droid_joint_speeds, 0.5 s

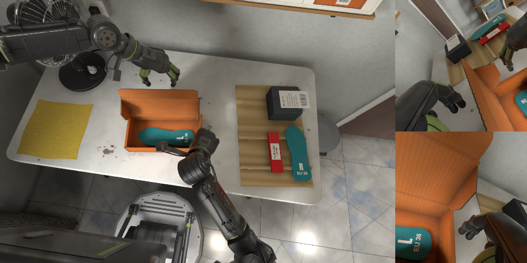R joints 2 27 -31 130 -4 -88 57, 387 -167 102, 7 9 -99, 96 -29 4, 84, tips 15 -3 124, 24 96 125, 6 96 125, -10 41 66, -21 39 59. L joints 96 18 -109 75 120 -42 -33, 539 -22 228, 0 1 -100, -23 97 1, 62, tips 15 -8 124, 24 -86 125, 6 -86 126, -10 -40 66, -21 -40 60. Torso joints 454. Base. Camera 173 -187 809, 35 4 -94, 14 -99 1

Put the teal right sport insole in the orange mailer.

[-0.21, 0.19, 0.57, -0.09, 0.11, -0.02, 0.32, 0.12, 0.000, 0.000, 0.000, 0.000, 0.000, 0.000, 0.000, 0.000, 0.000, 0.000, 0.000, 0.000, 0.000, 0.000, 0.000, 0.00, 0.00, 0.00, 0.00, 0.00, 0.00, 0.00, 0.35, 0.000, 0.000, 0.000, 0.000, 0.000, 0.000, 0.000, 0.000, 0.000, 0.000, 0.000, 0.000, 0.000, 0.000, 0.000, 0.000, 0.000, 0.000, 0.000]
